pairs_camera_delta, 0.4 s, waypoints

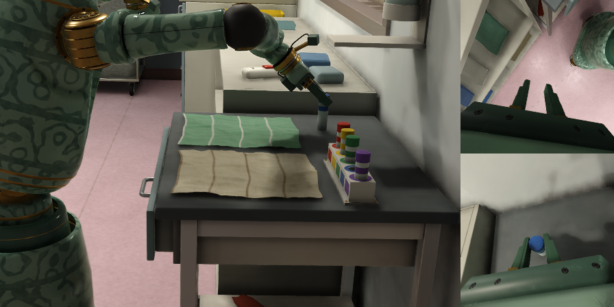R 234 -133 1672, 71 65 25, 3 33 -95, 26. L -242 -295 1920, 12 91 39, -87 28 -40, 30. Base. Camera 1258, 3 -95 -32

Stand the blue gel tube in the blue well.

R: position x=-11 y=-64 z=-23 rotation rx=+0.0 ry=+0.0 rz=-0.1 grip=-2 | L: position x=+0 y=+0 z=+0 | base forward=+0 left=+0 turn_left=+0.0
